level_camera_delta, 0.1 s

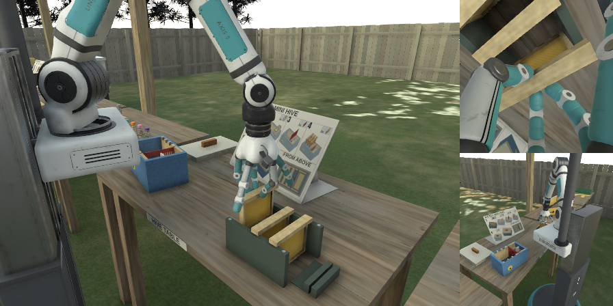R 64 367 679, 0 100 0, -68 0 73, 21, tips 0 -19 147, 102 -33 138, 11 15 147, -11 15 146, -94 -31 142. Base. Camera 529, 0 37 93, 100 1 0

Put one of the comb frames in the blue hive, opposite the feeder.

R500462500500500500486t500506497i500500500m499495498r500496498l502500500 B500500500
